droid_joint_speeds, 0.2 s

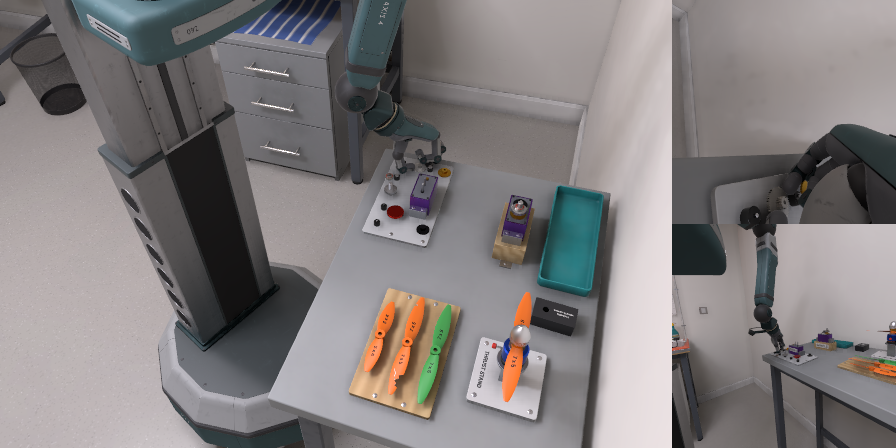R joints -45 80 115 -56 -20, 343 285 3, 20 -9 -98, 49 87 2, 10, tips 18 29 106, 18 64 108, 6 44 71. Torso joints 905. Base. Camera 869 -433 844, -49 45 -75, 72 69 -6

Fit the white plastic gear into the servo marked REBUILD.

[0.00, -0.10, 0.09, 0.00, 0.00, 1.00, 0.000, 0.000, 0.000, 0.000, 0.000, 0.000, 0.000, 0.000, -0.007, 0.000, 0.000, 0.000, 0.00]
